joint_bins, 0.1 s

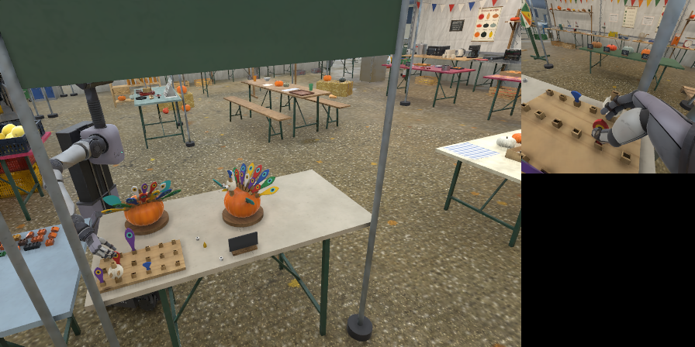R joints 3 97 131 69 37 -12 -51, 426 -618 112, 58 33 -74, 49 -87 0, 25, tips 13 21 105, 20 58 105, 5 59 105, -9 33 55. Torso joints 826. Base. Camera 1239 -1516 936, -16 89 -43, 99 15 -5

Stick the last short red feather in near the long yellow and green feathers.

129 125 128 126 126 128 128 52 128 129 128 128 127 128 128 127 128 128 128 128 128 128 128 128
